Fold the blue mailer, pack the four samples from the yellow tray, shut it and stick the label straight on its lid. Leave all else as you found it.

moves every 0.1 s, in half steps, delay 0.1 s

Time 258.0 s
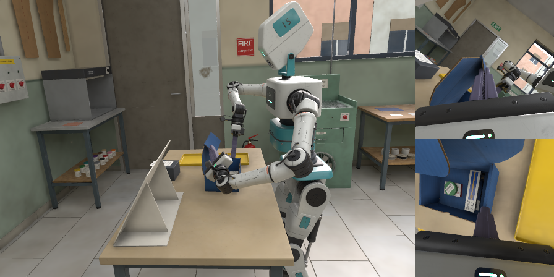C516 R527639634482593467510535593000e539556729 L499607585482470594568427491002e576598497

L502494500494496463538
L506488501491496440500
L508482499489498424500
R501500508 L505478493490500416500
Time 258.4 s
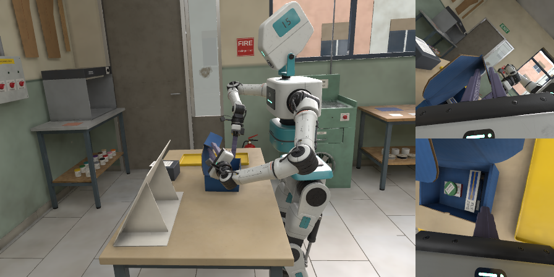C516 R527639634482593467510535593000e539556729 L500606586474479594548413494034e579591492

R502484520502502500540 L502476484490500414500
R496458532500500500540e530468532 L495478457491498422500e508450485
R491436537498496502540e547458544 L491480428492500437540e516432482
R472424535492492503540e560464550 L487484426478510465540
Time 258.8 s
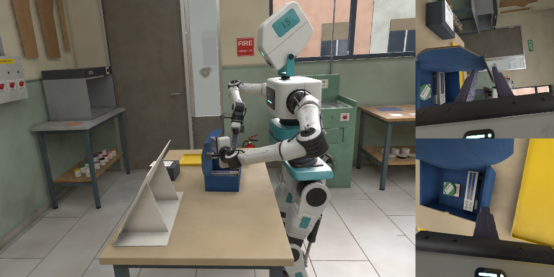C516 R527635638482593467511535593006e543553732 L500600581469504595490401501040e585575484

R446420528485488504540 L478482437460524495540
R433416524481484504540 L477492459445536518540
R429414522481482506528 L473492475438542529531
R429414522481482508500 L472490480435544534500
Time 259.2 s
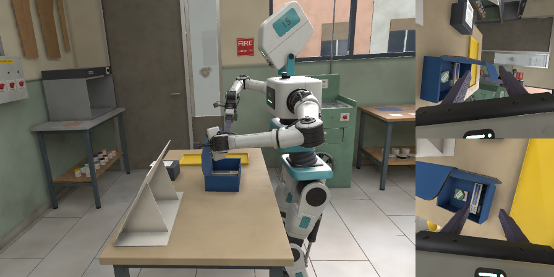C516 R517617644483589457502544590086e556548743 L496597568484533593484406530080e579567484

R431416522481484508500 L470490482435546536500
R439424519483486506500 L472490482444540531500
R450440514485488506500 L476492483455532525500
R469464508491494505500 L485496488472520517500
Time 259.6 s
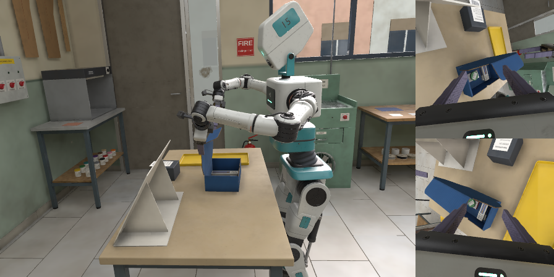C516 R503599649485581443489555582094e560547746 L490595564498570572521430568094e561563491

R489486505 L495498495487508506500
hold
R500500498500500500500
hold
